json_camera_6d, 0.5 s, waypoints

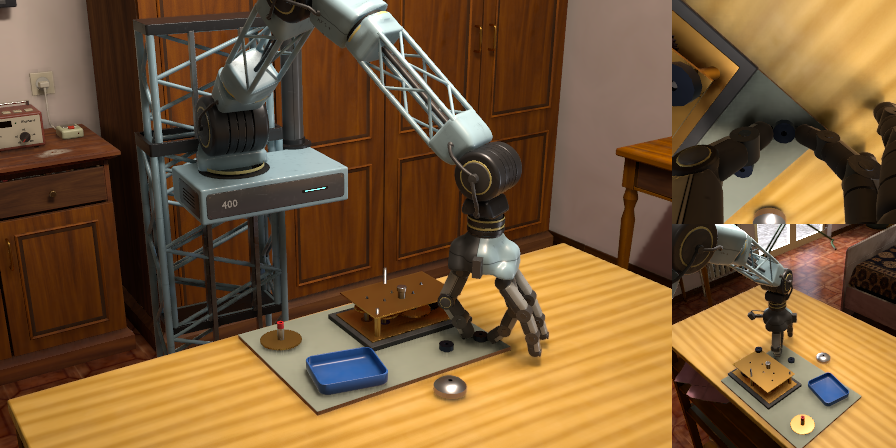R 244 176 1421, 2 93 35, 94 11 -33, 22, tips 0 -24 175, 30 98 175, 0 21 178, -30 94 176. Camera 699, -1 -94 -35
{"arm": {"position": [0.244, 0.176, 1.421], "rotation": [0.348, -0.338, 0.874, 0.937, 0.107, -0.332], "gripper": 0.022, "thumb": [0.000, -0.024, 0.175], "index": [0.030, 0.098, 0.175], "middle": [0.000, 0.021, 0.178], "ring": [-0.030, 0.094, 0.176]}}

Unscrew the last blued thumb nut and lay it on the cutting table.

{"arm": {"position": [0.238, 0.117, 1.408], "rotation": [0.473, -0.320, 0.821, 0.881, 0.152, -0.449], "gripper": 0.033, "thumb": [0.000, -0.029, 0.175], "index": [0.030, 0.119, 0.161], "middle": [0.000, 0.028, 0.177], "ring": [-0.030, 0.117, 0.163]}}
